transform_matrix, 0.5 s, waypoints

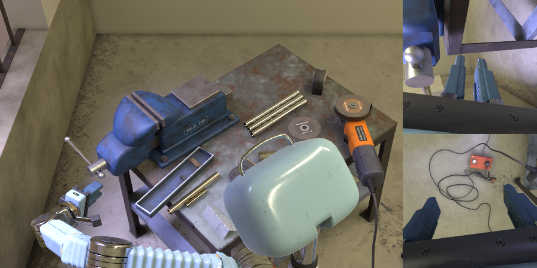R 450 21 775, 0 0 -100, 0 100 0, 94. L -25 775 454, 86 38 -33, -35 -2 -94, 18. Camera -528 -399 1916, 42 56 -72, 76 -65 -6
right matrix: -1.000 -0.001 -0.002 0.450 -0.001 1.000 -0.002 0.021 0.002 -0.002 -1.000 0.775; gripper: 0.094
left matrix: 0.359 -0.351 0.865 -0.025 -0.926 -0.019 0.377 0.775 -0.116 -0.936 -0.332 0.454; gripper: 0.018

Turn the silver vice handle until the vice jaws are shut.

right matrix: -1.000 -0.001 -0.001 0.450 -0.001 1.000 -0.001 0.021 0.001 -0.001 -1.000 0.775
left matrix: 0.391 -0.163 0.906 0.000 -0.918 0.002 0.396 0.866 -0.066 -0.987 -0.149 0.466
